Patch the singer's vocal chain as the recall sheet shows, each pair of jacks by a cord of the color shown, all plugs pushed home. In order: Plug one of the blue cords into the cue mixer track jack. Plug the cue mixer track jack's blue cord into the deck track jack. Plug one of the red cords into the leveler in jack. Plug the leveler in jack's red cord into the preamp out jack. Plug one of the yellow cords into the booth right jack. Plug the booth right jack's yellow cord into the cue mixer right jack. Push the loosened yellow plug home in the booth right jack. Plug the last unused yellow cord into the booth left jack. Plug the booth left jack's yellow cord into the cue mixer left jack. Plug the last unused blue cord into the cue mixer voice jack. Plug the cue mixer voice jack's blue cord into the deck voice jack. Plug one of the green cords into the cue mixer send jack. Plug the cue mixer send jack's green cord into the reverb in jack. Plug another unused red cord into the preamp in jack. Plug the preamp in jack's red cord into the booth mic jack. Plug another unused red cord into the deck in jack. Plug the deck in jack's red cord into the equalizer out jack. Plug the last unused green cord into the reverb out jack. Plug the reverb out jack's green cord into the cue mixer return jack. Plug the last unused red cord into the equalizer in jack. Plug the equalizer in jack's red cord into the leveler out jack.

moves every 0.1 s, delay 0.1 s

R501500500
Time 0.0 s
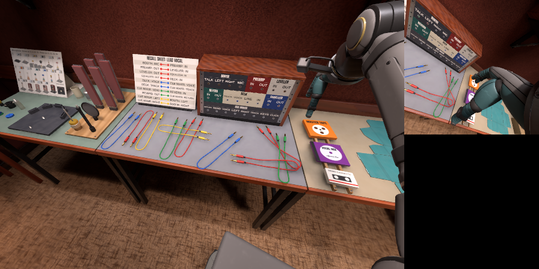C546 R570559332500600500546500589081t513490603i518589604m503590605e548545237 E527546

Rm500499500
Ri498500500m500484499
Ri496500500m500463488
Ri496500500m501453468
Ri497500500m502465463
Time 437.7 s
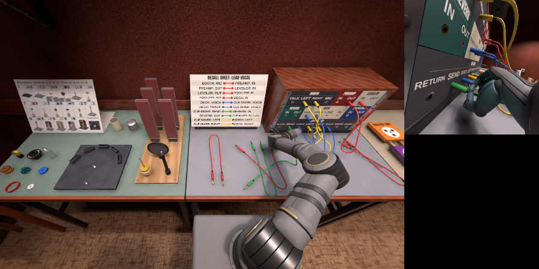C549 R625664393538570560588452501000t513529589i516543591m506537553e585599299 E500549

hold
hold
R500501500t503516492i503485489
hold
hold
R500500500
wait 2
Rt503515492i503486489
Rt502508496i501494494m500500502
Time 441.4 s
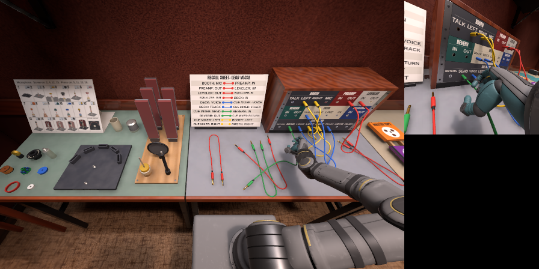C549 R606654364478575562570467564014t514521590i514558592m505537563e595578257 E500549

R475500481494468504500
R477500481495468504500e510573458
R477500481494468503500e505564474
R475501481494468503500
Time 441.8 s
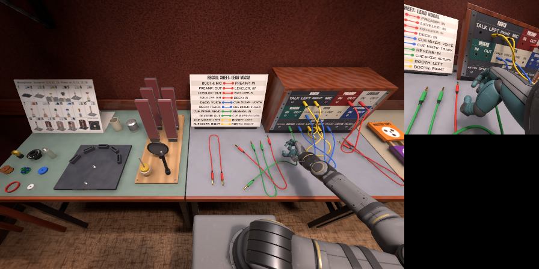C549 R596654357455577545545476586014t514521590i514558592m505537563e600597241 E500549

R473501481494468503500
R472501481494468503500
R472501481493468502500
R470501481493468501500
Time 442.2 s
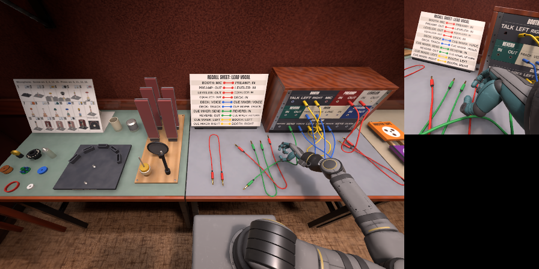C549 R587654350441578521512483598014t514521590i514558592m505537563e601610238 E500549

R470502480492468500500
R468503479493469500500
R466504477493469499500
R464508476493469498500e502502520
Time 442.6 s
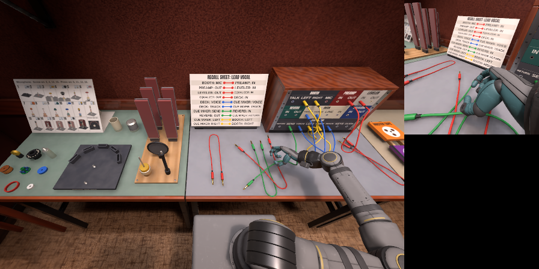C549 R577655342438578493477490597014t514521590i514558592m505537563e602612245 E500549

R462513474493469498500
R464519475494472498500
R470522479495479498500
R479522484497487499500
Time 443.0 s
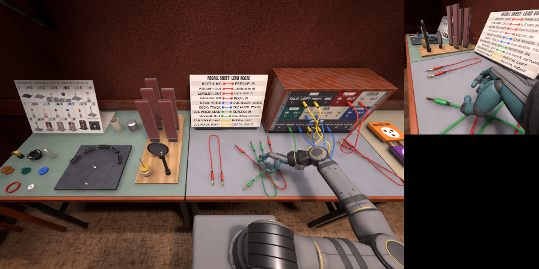C549 R566660333446578467446498584014t514521590i514558592m505537563e603614251 E500549

R487518490
R492514494
R496508498
R498505499
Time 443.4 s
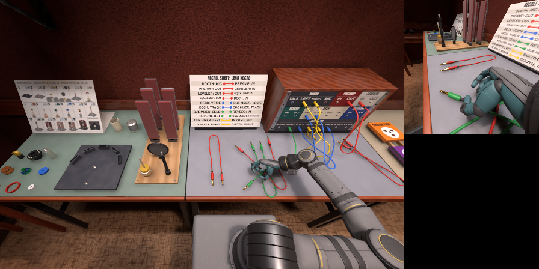C549 R560666328451577459436500577014t514521590i514558592m505537563e603615252 E500549

hold
hold
hold
R498502499
R495504496
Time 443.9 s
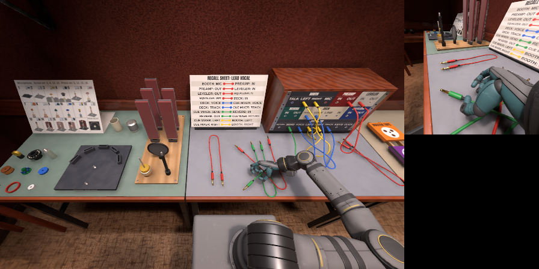C549 R559667328451577459436500577014t514521590i514558592m505537563e603616252 E500549

R491509492500500499500
R487512489
R487516489501501499500
R488517490
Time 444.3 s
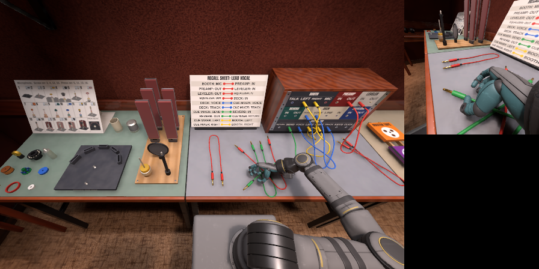C549 R557670326452578459436501577014t514521590i514558592m505537563e602616251 E500549

R492516493
R495513496e499509497
R497510499
hold
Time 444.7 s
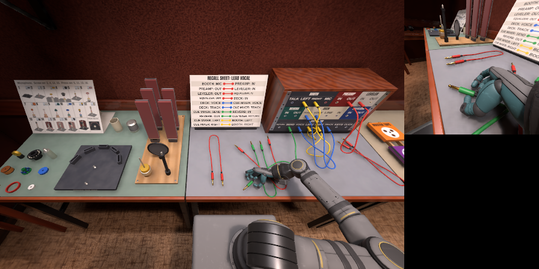C549 R554675323451578461437500578014t514521590i514558592m505537563e602617248 E500549

R500503500
R500502500
hold
hold
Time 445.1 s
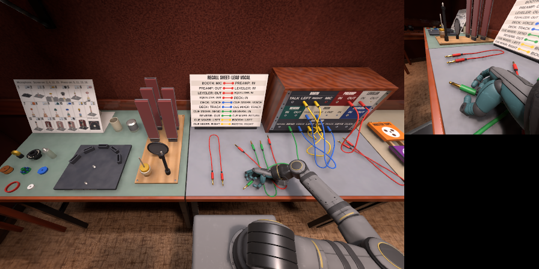C549 R554675323451578461437500578014t514521590i514558591m505537562e602618248 E500549

hold
hold
Ri499500500m499500500
hold
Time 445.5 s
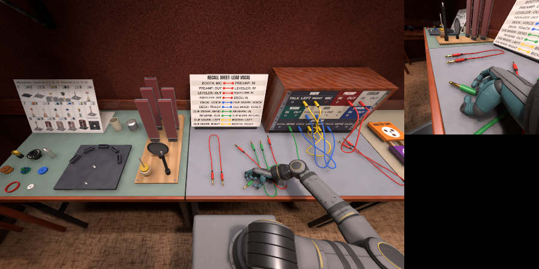C549 R554676323452578461437500578014t514521590i515558591m505537562e602618248 E500549

hold
Rm500500501
Rt500502501i500498501
Rt500505500i500495500
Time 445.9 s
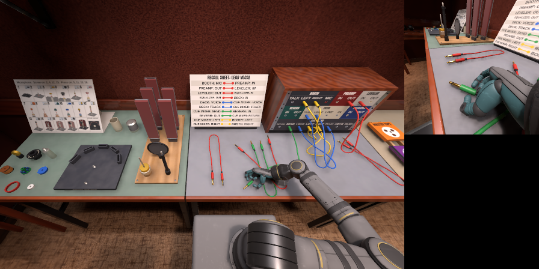C549 R554676323452578461437500578013t514521590i514558591m505537562e602618248 E500549

hold
Ri501495500
Ri501495500
hold
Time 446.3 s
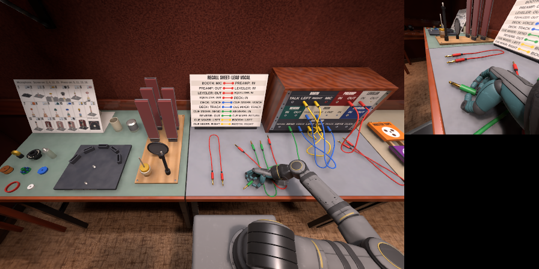C549 R554676323452578461437500578006t515526590i515553591m505536562e602618248 E500549

Rt499502500i500495500
Ri499500500
Rt500503500
Rt500502499i501496498m501500500
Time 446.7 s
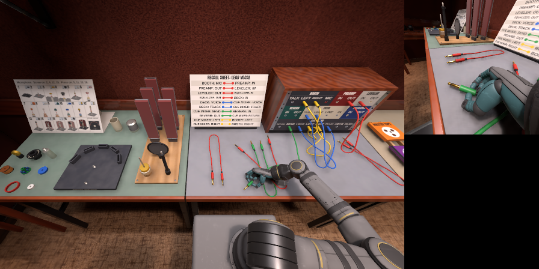C549 R554676323452578461437500578004t515527590i515550592m505536562e602618248 E500549

Rt501506497i502492496m500500498
Rt501509495i502488494m500500497
hold
Rt501509496m500500497
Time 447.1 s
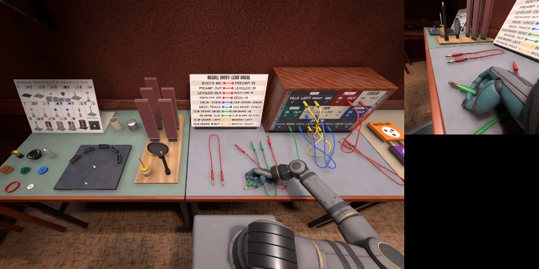C549 R554676323452578461437500578002t515528589i516547590m505537560e602618248 E500549

Ri502491496
Rm500500497
hold
Rt500510496m500500497
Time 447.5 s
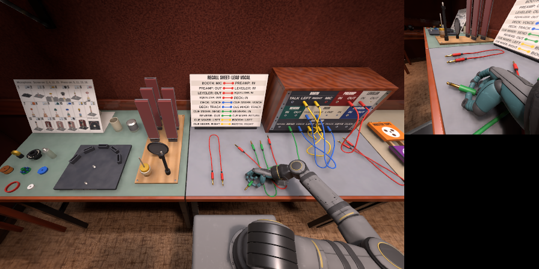C549 R554676323452578461437500578002t516528590i518547591m505537557e602618248 E500549

Ri499490494
Rm500500498
Rm500501498
hold
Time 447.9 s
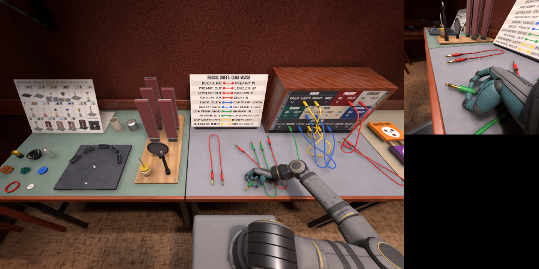C549 R554676323452578461437500578002t515528590i519547591m505537554e602618248 E500549

hold
hold
hold
R500497501
R501493502
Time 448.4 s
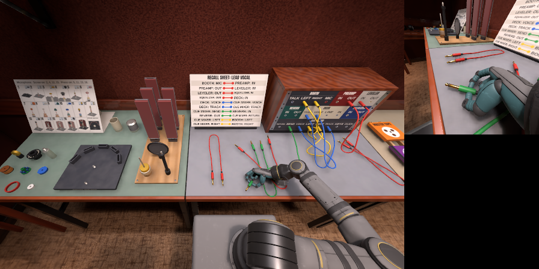C549 R554676323452578461437500578002t515528590i519547591m505538553e602618248 E500549

R504485504500501500500
R507479507500503500500t502507497i498493497
R513472513502511501500t502505498i497496498m500500499
R519469520504519501500
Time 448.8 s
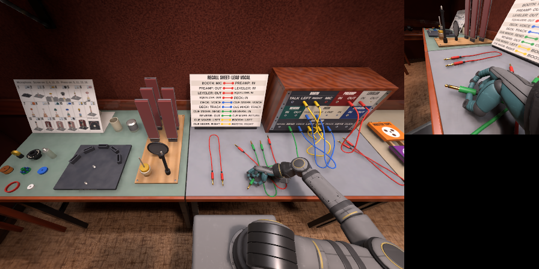C549 R555671324451578461438500579002t514528590i518547591m505538553e602616248 E500549

R523469523506527501500
R524472524507530501500e495493472
R524475523507532501500
R523478523507532500500t500506497i501494497
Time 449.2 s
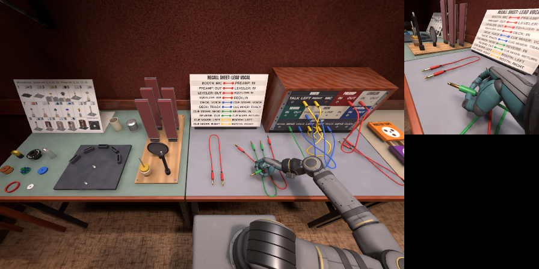C549 R562661332442580482463494593003t515528591i515548592m505538552e601612242 E500549

R522480522507532499500t500505498
R520482520507532499500
R519483520507533498500
R519485520506533497500t500507497i501493497
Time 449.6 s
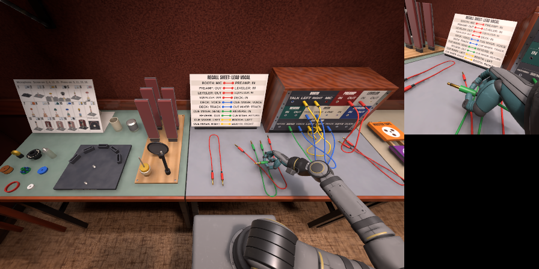C549 R569655340441580509498487599003t514527591i515547591m505538552e599607234 E500549

R518486520506532497500t500506497i501494497
R518488520506532496500t500507497i501493497
R517489519506532496500t501508496i502492495
R517489520505532495500t501507497i501493496
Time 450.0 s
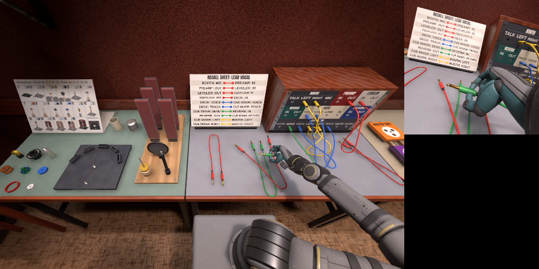C549 R575650347452581534533481592003t513528590i515547592m505538552e596588235 E500549

R519489520505532494500t501508496
R521489521505533493500t501509496i501492495
R523489521505533492500t502510495i502490494
R523490522504533492500t502511495
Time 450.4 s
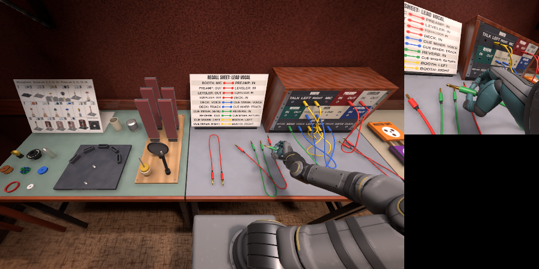C549 R582647354472581552562474574002t513528590i515547591m505538552e581561255 E500549

R522491522503533492500
R521493523502533492500
R521494524501533492500i500491495
R522495524499533493500e497512539
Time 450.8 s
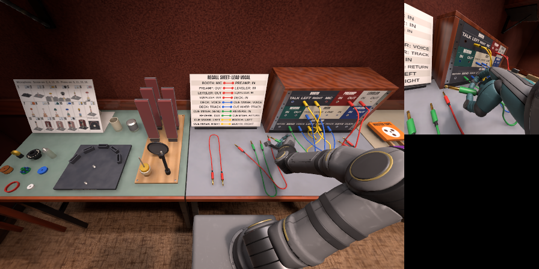C549 R590644361500579561582465546002t512528590i518546591m505538552e570555270 E500549

R522495525498532493500e502518539
R523495527498532493500
R525496530498532493500
R527496533498532493500
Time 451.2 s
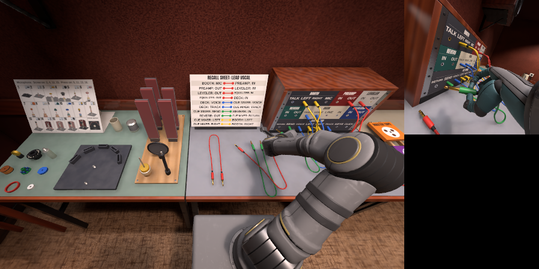C549 R599642369528578556590458514002t512528590i519546591m505538552e570560282 E500549

R527498536497527495500
R526500537498521496500
R520503533498513498500
R512505527
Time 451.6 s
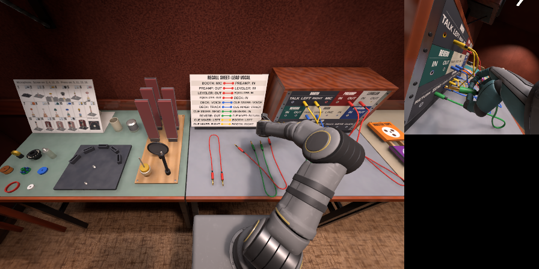C549 R608641380547578542588453489002t512528590i519546591m505538552e570571296 E500549

R506504519
R502503513
R501501508t503509495i498493496
R500500505t503506497i498496498
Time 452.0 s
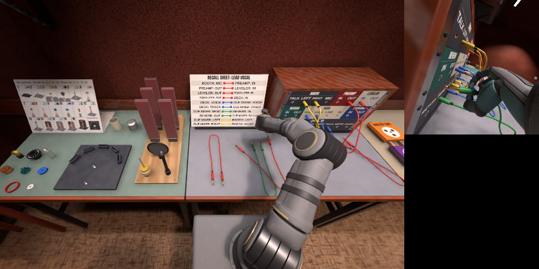C549 R611642386549578540587452486002t512528590i518546591m505538552e570578302 E500549

Rt503505498
hold
hold
R500499501503501500500
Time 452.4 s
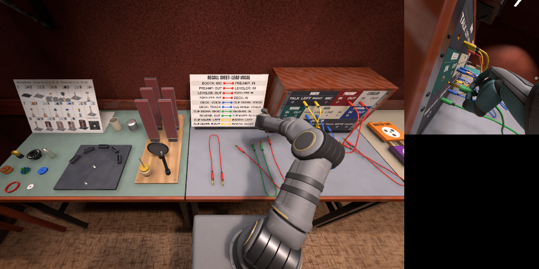C549 R611642387549578540587452486003t514528590i516547592m505538552e570579303 E500549

R500499501505502500500
R500498501507503500500
R500498501507503500500
R500498501506502500500
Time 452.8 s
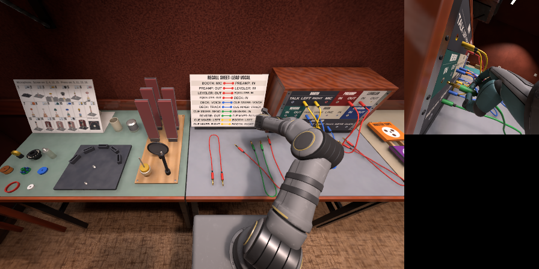C549 R611642388550575543587453482003t514528590i516547592m505538552e569579303 E500549

R500499501504502500500
Rt500505497
R500500500502501500500
hold
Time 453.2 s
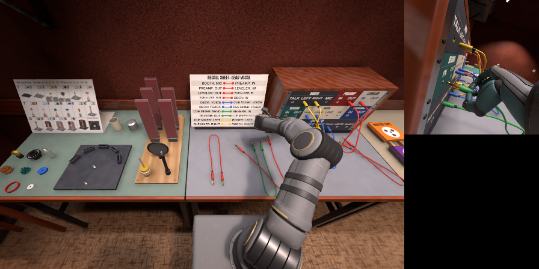C549 R611642388551573545586454478003t514527590i516547592m505538552e569580303 E500549

hold
hold
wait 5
R501500500498498500500
R501500500497496500500
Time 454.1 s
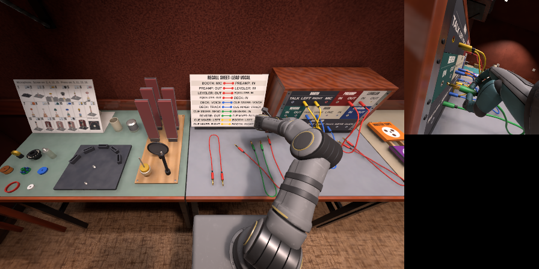C549 R611642388551573546586454477003t513527590i516547592m505538552e569580303 E500549

R501500501496495500500
R501500501497495500500
R501499502498496500500
R501499503
